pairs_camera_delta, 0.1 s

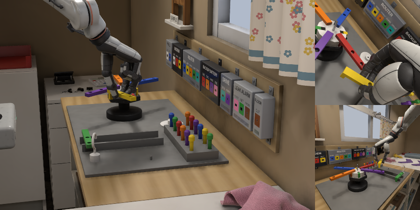R -120 -42 1677, -1 96 27, 81 -15 57, 14, tips 21 50 176, 34 85 178, 9 85 178, -14 60 80, -31 59 72. Base. Camera 583, 0 -96 -28

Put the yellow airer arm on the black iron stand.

position x=+20 y=-29 z=+35 rotation rx=+0.6 ry=-8.6 rz=-2.8 grip=-14 thumb thumb_x=+2 thumb_y=+29 thumb_z=-11 index index_x=-2 index_y=-15 index_z=-6 middle middle_x=-1 middle_y=-14 middle_z=-7 ring ring_x=-1 ring_y=+2 ring_z=-1 little little_x=+1 little_y=+0 little_z=+0 | base forward=+0 left=+0 turn_left=+0.0
